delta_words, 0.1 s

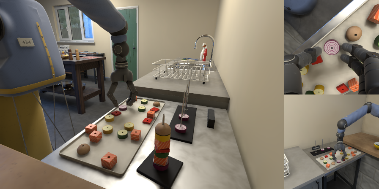R -97 296 704, 0 100 -1, 90 1 44, 47, tips 0 -35 177, 15 34 178, -15 34 178. Camera 340, 0 34 94, 100 -1 0

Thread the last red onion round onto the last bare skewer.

R down 14 tipaway 0 close 1t500500500i500500500m500500500
